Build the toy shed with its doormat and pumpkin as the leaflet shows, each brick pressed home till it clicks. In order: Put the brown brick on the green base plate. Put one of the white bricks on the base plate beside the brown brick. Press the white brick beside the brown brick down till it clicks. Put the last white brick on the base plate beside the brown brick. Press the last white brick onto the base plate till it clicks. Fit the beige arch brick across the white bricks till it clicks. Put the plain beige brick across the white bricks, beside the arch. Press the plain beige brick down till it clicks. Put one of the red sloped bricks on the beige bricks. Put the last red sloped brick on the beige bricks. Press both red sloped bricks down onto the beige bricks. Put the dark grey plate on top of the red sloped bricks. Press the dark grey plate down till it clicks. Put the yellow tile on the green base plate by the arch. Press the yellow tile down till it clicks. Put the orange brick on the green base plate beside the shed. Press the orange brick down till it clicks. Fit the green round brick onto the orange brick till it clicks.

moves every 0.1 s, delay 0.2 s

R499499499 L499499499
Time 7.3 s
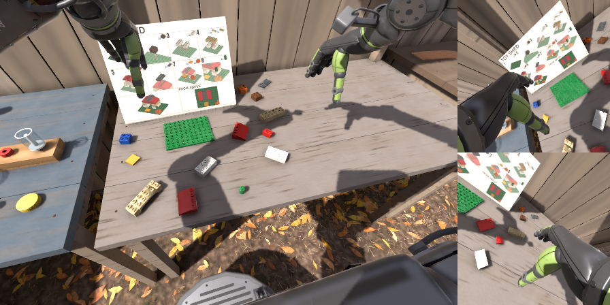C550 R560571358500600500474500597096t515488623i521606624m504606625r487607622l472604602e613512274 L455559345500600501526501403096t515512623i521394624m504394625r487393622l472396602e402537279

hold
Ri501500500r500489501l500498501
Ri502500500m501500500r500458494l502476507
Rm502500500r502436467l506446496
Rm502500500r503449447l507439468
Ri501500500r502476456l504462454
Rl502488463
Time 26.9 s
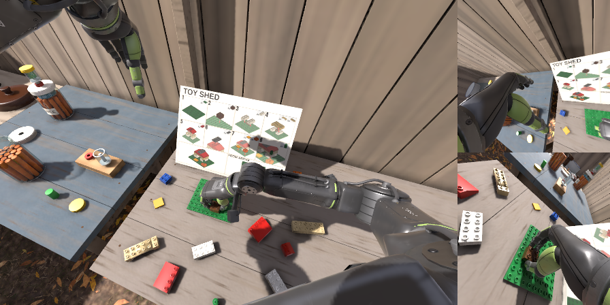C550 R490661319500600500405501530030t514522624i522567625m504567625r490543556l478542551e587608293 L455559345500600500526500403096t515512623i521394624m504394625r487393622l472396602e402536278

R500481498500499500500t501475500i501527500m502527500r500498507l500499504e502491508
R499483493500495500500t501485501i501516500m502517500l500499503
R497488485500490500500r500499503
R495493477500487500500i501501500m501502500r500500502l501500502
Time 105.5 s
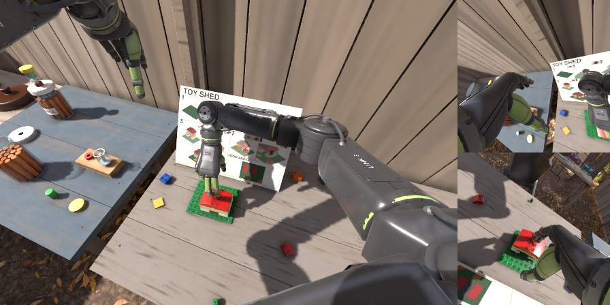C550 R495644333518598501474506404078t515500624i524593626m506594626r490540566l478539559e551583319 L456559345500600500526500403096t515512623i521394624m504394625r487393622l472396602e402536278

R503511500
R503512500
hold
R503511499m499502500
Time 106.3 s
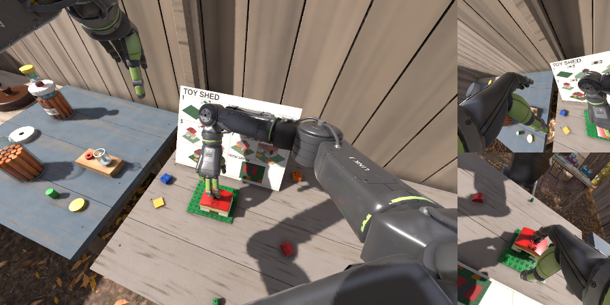C550 R495646334516599498474503404079t515500624i524595625m507593624r490540566l478539559e549584319 L455559345500600500526500403096t515512623i521394624m504394625r487393622l472396602e402536279

R503515499i500497501
R504518500
R504519499i499496501m499502502
R504519499505500499500
R505518498507500503500m498502502
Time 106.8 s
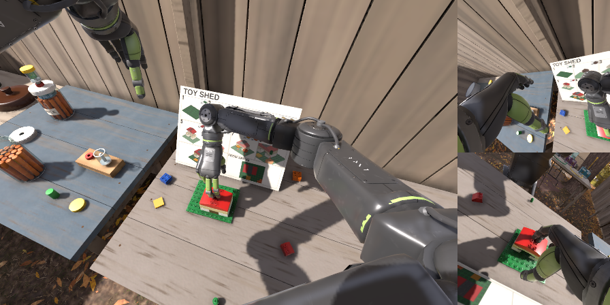C550 R495646334515599497474502404079t515500624i524595625m507593624r490540566l478539559e549585319 L455559345500600501526501403096t515512623i521394624m504394625r487393622l472396602e402536279

R507518498509500508500i499495501
R507517498510500511500i499495502m498503502
R507517498510500512500i499494502
R506517498510501512500i500493502
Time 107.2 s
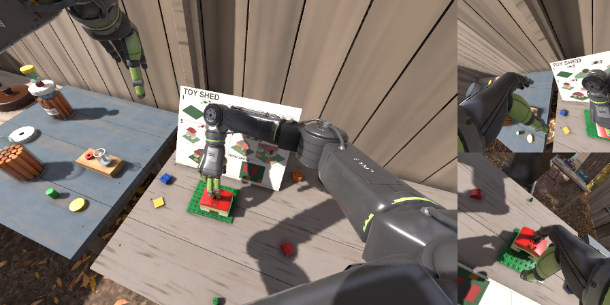C550 R495647334504600499474500404079t515500624i523596625m506593625r490540566l478539559e557586318 L455559345500600500526500403096t515512623i521394624m504394625r487393622l472396602e402536279

R505517498510501510500i500492501
R503518498508500505500i501491501
R501516498m501499499
R499504498i502490502e506497500
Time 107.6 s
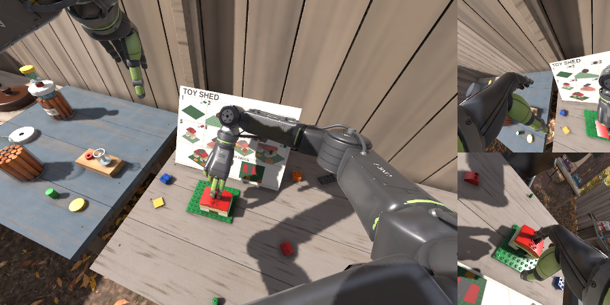C550 R496646334486599504473500404081t515500624i522596625m505595627r490540566l478539559e565588317 L455559345500600500526501403096t515512623i521394624m504394625r487393622l472396602e402536279

R498493497507501498500i502490502m501499499e508492502
R498490498i502491501m501499499
R499491498i500497500
Ri500505499
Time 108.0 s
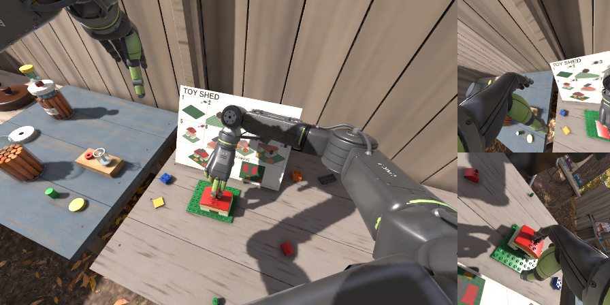C550 R496645333485599507473503404076t515500624i524590626m506594626r490540566l478539559e568587316 L455559345500600500526500403096t515512623i521394624m504394625r487393622l472396602e402536278

Ri499507499
hold
R500499500
R501499501i500501500
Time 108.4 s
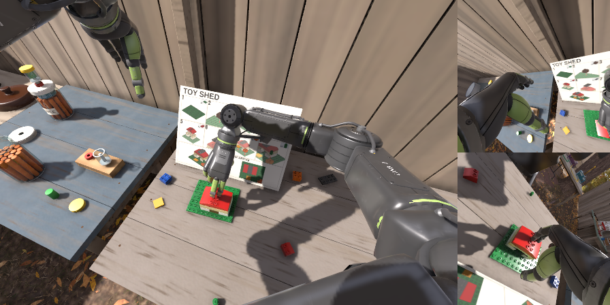C550 R495643333486598510473506404076t515500624i524590626m507593625r490540566l478539559e569586316 L456559345500600500526500403096t515512623i521394624m504394625r487393622l472396602e402536278

R502496507
R504494512
R503497509
R501503504
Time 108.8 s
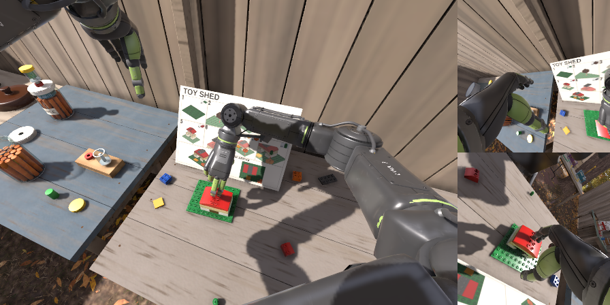C550 R496643334486598510473506404078t515500624i523593625m507593625r490540566l478539559e569586316 L455559345500600500526500403096t515512623i521394624m504394625r487393622l472396602e402536278

R500507500
R501509499
R501510499
R502511500
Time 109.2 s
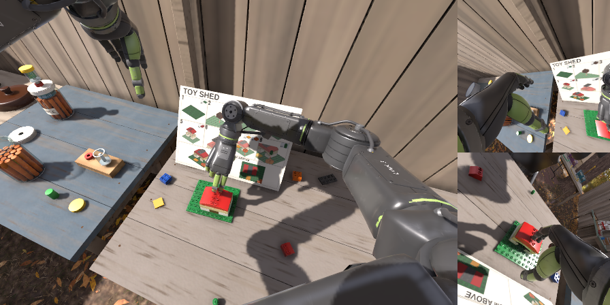C550 R497644337486598510473506404078t515500624i523593625m507593625r490540566l478539559e568586316 L455559345500600500526500403096t515512623i521394624m504394625r487393622l472396602e402536278

R502510500
hold
R501510499i502500500
hold
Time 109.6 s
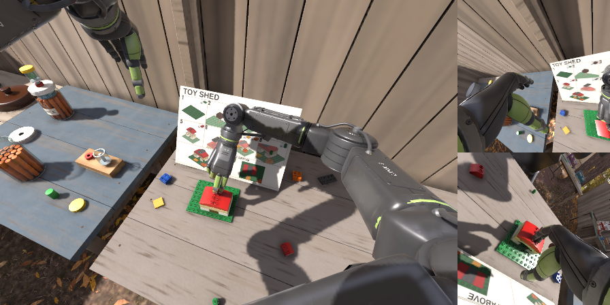C550 R497646338485598509473505404078t515500624i522593625m507594625r490540566l478539559e567587317 L455559345500600501526501403096t515512623i521394624m504394625r487393622l472396602e402536279

hold
Ri503500501
hold
R502514499
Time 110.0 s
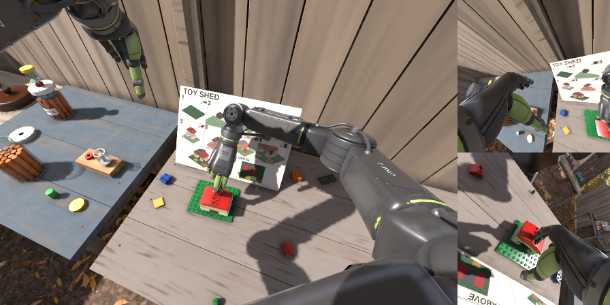C550 R497646338485598508473503404078t515500624i522594625m507594625r490540566l478539559e567587316 L455559345500600500526500403096t515512623i521394624m504394625r487393622l472396602e402536279

R503519499i503500501
R503519499
R503518498503500497500m500499501
R501518499503500491500
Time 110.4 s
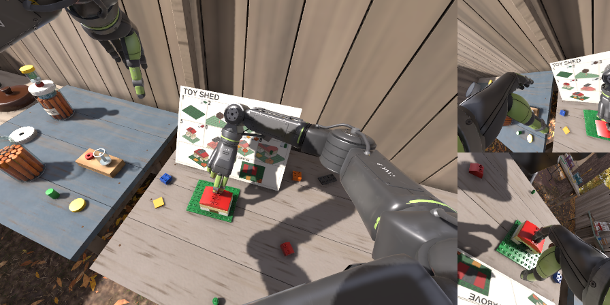C550 R497647339483598507473502404078t515500624i523593625m506594624r490540566l478539559e566588317 L455559345500600501526501403096t515512623i521394624m504394625r487393622l472396602e402536279

R500517499502500486500i504501501
R500517499501500483500m500499502
R500518499501500482500
R500518499502500482500
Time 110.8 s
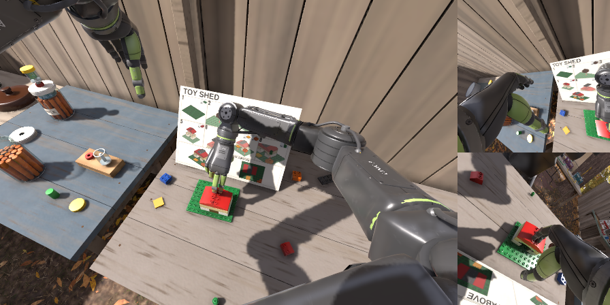C550 R497647339496600501473500404077t515500624i524592626m507593624r490540566l478539559e558586318 L455559345500600500526500403096t515512623i521394624m504394625r487393622l472396602e402536279

R501518499502500483500i503502500m499501503
R503517499503500488500m499502503
R504515498i502503499m498503504
R503504497i501504499m497504504
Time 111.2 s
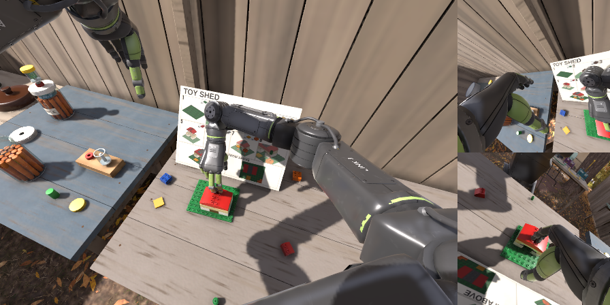C550 R496647339514599496473500404076t515500624i525592626m508591623r490540566l478539559e547585319 L455559345500600500526500403096t515512623i521394624m504394625r487393622l472396602e402536279

R502492497e507493503
R500491497i499504499m498506503
R499493498i498500500
Ri498498500m501500499
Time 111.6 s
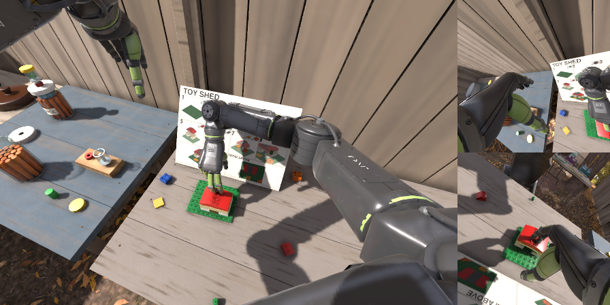C550 R496645338517599499473503404079t515500624i526595625m505594627r490540566l478539559e548584319 L455559345500600500526500403096t515512623i521394624m504394625r487393622l472396602e402536278

Rm501499498
R501499499m501498498
hold
hold
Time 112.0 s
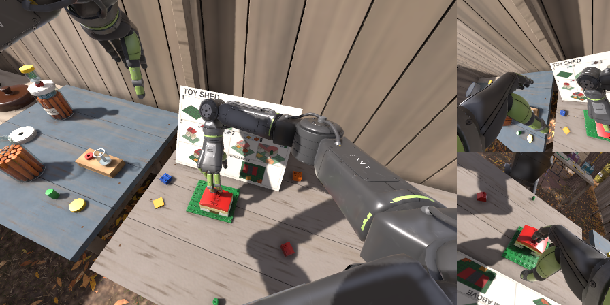C550 R496644338518598501473506404078t515500624i524594625m506594626r490540566l478539559e549582319 L456559345500600500526500403096t515512623i521394624m504394625r487393622l472396602e402536278

R500495498
R499492495
R496493484
R494497475
R495501480
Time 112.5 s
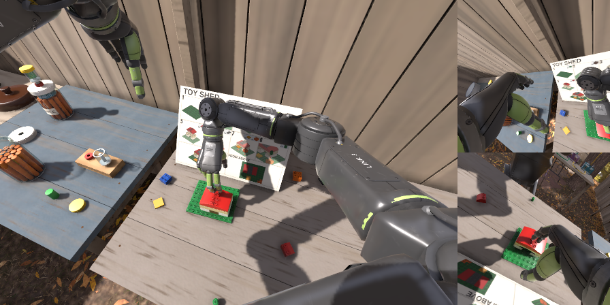C550 R495642335518598501473506404078t515500624i524593625m506594626r490540566l478539559e551582319 L456559345500600500526500403096t515512623i521394624m504394625r487393622l472396602e402536278

R498504491
R500507497
R500509499
R501510499
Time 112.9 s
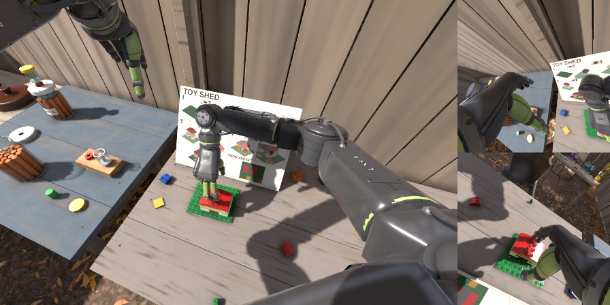C550 R494644330518598501473506404078t515500624i524593625m506594626r490540566l478539559e552584319 L455559345500600500526500403096t515512623i521394624m504394625r487393622l472396602e402536278

R503511499
R503510499
R503510499m500503501
Rm500504501
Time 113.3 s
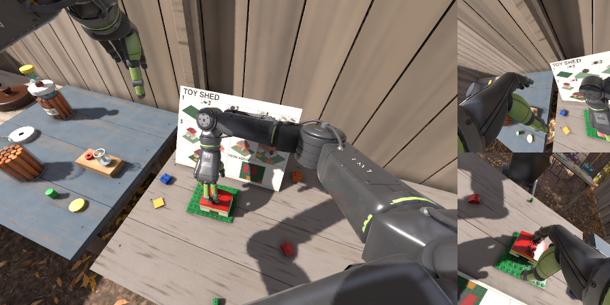C550 R494646330516599500473504404077t515500624i524593625m506591624r490540566l478539559e552586318 L456559345500600501526501403096t515512623i521394624m504394625r487393622l472396602e402536279

Rm500505502
hold
Ri499499500m500505503
R503509499m500506503
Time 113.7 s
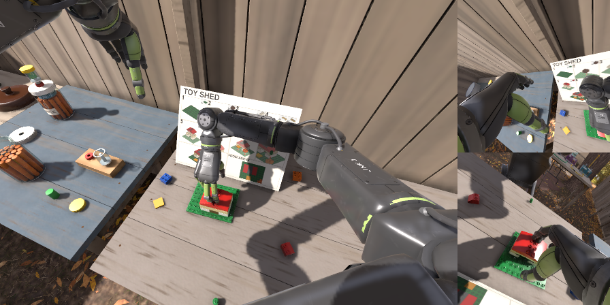C550 R494647330516599499473503404077t515500624i524594625m507591623r490540566l478539559e551586318 L455559345500600500526500403096t515512623i521394624m504394625r487393622l472396602e402536279

R504514499
R505519500503499498500m499507503
R505518500
R505517499504500498500i500501500m499506504
R506517499506500502500
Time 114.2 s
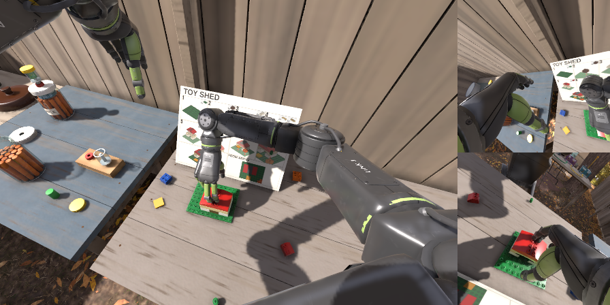C550 R494647331515599498473502404077t515500624i523592625m507593623r490540566l478539559e551587318 L455559345500600501526501403096t515512623i521394624m504394625r487393622l472396602e402536279

R507516498508500508500m499506505e523505499
R507516498508500510500
R507516498508500510500i501501501m498506504
R507517497509500511500
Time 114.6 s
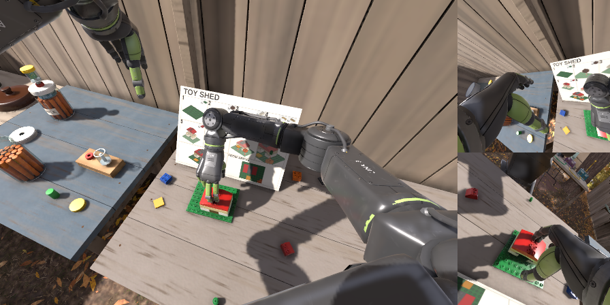C550 R494647331506600500473501404078t515500624i523593625m507594624r490540566l478539559e556587318 L455559345500600500526500403096t515512623i521394624m504394625r487393622l472396602e402536279

R506517497509500510500
R504517497507499505500m499504502
R502515497i502499501m500503501
R500504497m500503500
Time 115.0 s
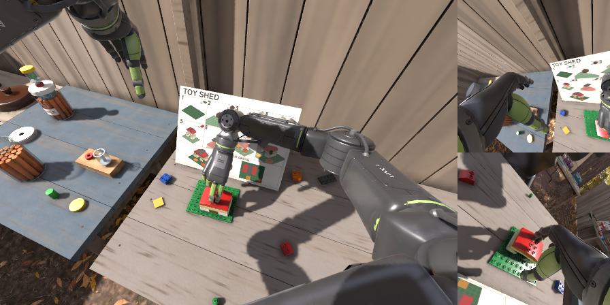C550 R495647331484599506472501404079t515500624i522594625m505595627r490540566l478539559e568589316 L455559345500600500526501403096t515512623i521394624m504394625r487393622l472396602e402536279

R498492496
R498490496i503499500m501503499
R499492497m501500498
Ri499500499m501497498
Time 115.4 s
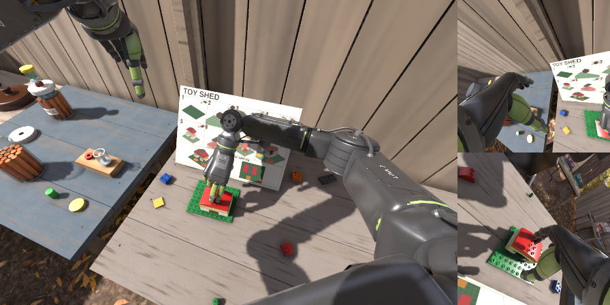C550 R495646330485599507473503404079t515500624i524593626m505596628r490540566l478539559e569588315 L455559345500600500526500403096t515512623i521394624m504394625r487393622l472396602e402536278

Rm500496498
hold
Rm500499500
hold
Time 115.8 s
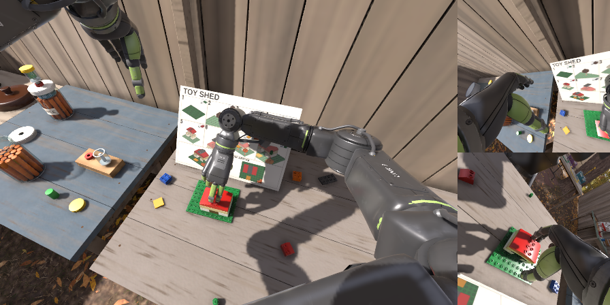C550 R494644329486598510473506404078t515500624i524593625m506594625r490540566l478539559e569588315 L456559345500600500526500403096t515512623i521394624m504394625r487393622l472396602e402536278

hold
R500494499498501496500t500506500i500489500m500489500
R499489500495501492500
R498487501493500491500t500506500i500495500m500495500
R498489500493501491500t500506500i500498500m500497500
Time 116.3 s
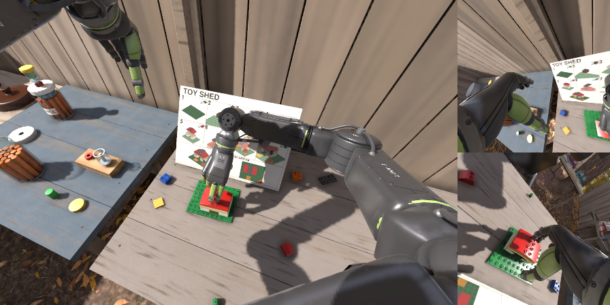C550 R495643329488599509473505404075t515501624i524591625m506591626r490540566l478539559e569587316 L455559345500600500526500403096t515512623i521394624m504394625r487393622l472396602e402536278

R499494499496505494500t500505500i500499500
R500498497499510498500i500497500m500497499
R500500496500515500500t501512500i500493500m500493499r500500497l501500498
R500501496500517500500t500501500i500499500m500499500r500499500l501500500e515502497
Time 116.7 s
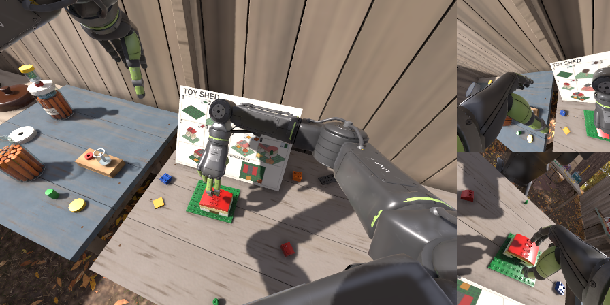C550 R494639329500600500470500405059t515509624i524583625m506583625r490540566l478539559e562585318 L456559345500600500526500403096t515512623i521394624m504394625r487393622l472396602e402536278

R500502496500518500500i500501500r500500501e517501496
R499501497500519500500m500503501l500500501
R499501497500518500500i500502500m500502500
R499502496500518500500
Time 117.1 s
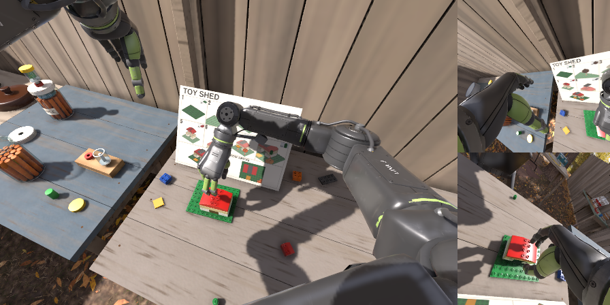C550 R494640328500600500444500417053t515513624i524581625m506581625r490540566l479539559e571586316 L455559345500600500526500403096t515512623i521394624m504394625r487393622l472396602e402536278

R499502496500518501500
R499501496500518501500
R500501496500518500500
R499501496500518500500
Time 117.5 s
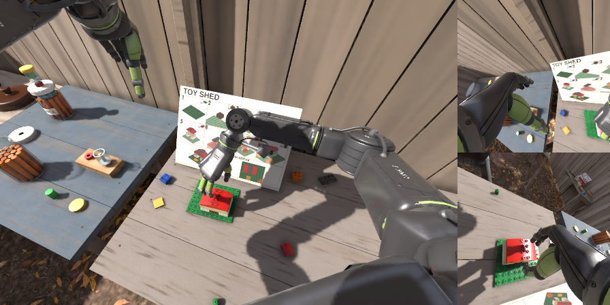C550 R493641327500600500426500433056t515511624i524582625m506582625r490540566l479539559e576587314 L455559345500600500526500403096t515512623i521394624m504394625r487393622l472396602e402536278

R499501496500518500500
R499501497500518500500
R499502496500518500500e511498496
R499502496500518500500
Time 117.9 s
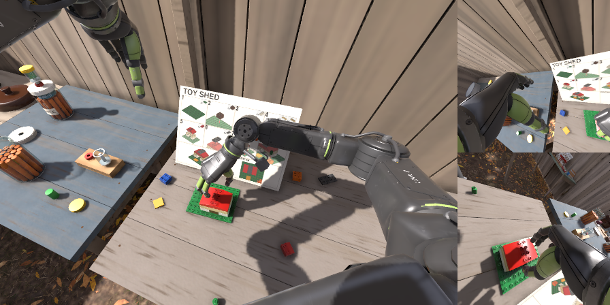C550 R493642326500600500409500459056t515511624i524582625m506583625r490540566l479539559e583589310 L455559345500600500526500403096t515512623i521394624m504394625r487393622l472396602e402536278

R499501496500518500500
R499502496500518500500
R499501496500518500500
R499501496500519500500
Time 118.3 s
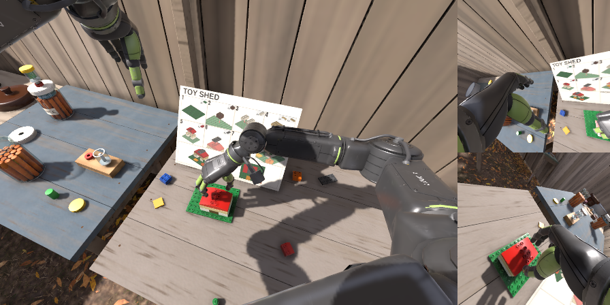C550 R493643325500600500402500482056t515511624i524582625m506583625r490540566l479539559e587588309 L455559345500600500526500403096t515512623i521394624m504394625r487393622l472396602e402536278

R499501496500519500500
R499501497500517500500
R499501497500514500500
R499499498500510500500
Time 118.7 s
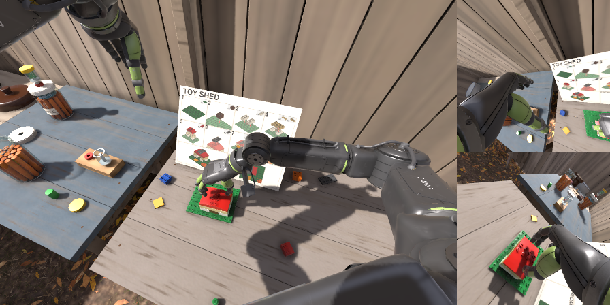C550 R492644324500600500401500510056t515511624i524582625m506583625r490540566l479539559e590590306 L455559345500600500526500403096t515512623i521394624m504394625r487393622l472396602e402536278

R499499498500505500500
hold
R500500499
hold
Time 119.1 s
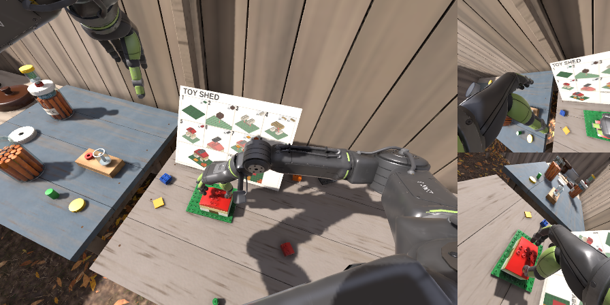C550 R492645323499600500403500525056t515511624i524582625m506583625r490540566l479539559e590592305 L455559345500600500526500403096t515512623i521394624m504394625r487393622l472396602e402536278

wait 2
R500505498
R499510498
R499511498
R500510498
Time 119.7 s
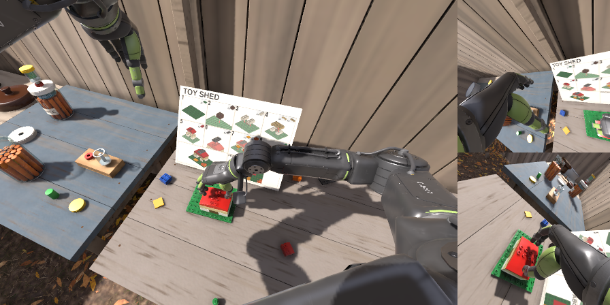C550 R492646323500600500403500525056t515511624i524582625m506583625r490540566l479539559e590593304 L455559345500600500526500403096t515512623i521394624m504394625r487393622l472396602e402536278

R501510498
R502511497
R503512497
hold
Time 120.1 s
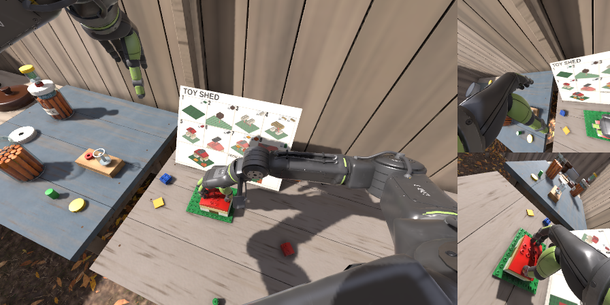C550 R492650323499600500403499525056t515511624i524582625m506582625r490540566l479539559e590594303 L455559345500600500526500403096t515512623i521394624m504394625r487393622l472396602e402536279

Rt501501501m501500502
R503512497
R503512497t501502501
hold
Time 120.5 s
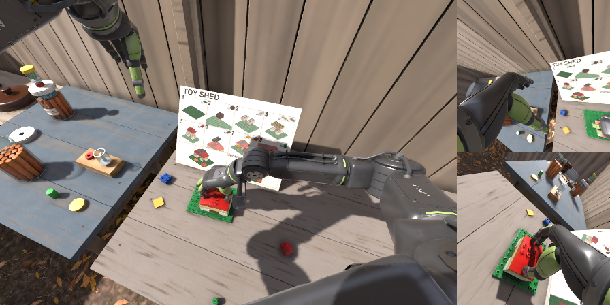C550 R491650323499600501403499525057t515510624i524582625m506582624r490540566l479539559e590595304 L455559345500600500526501403096t515512623i521394624m504394625r487393622l472396602e402536279

R503513497498500498500m501502502
R503515496498500495500t500503501
R503517496497500493500t500504500m500502502
R505517496498500497500
